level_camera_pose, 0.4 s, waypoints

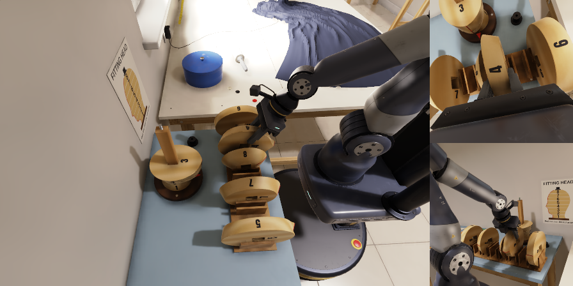R 98 511 426, -50 86 -4, -4 2 100, 31. Base. Camera 627, -3 79 61, 100 3 0
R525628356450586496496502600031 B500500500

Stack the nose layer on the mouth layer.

R520595355450586486496514599020
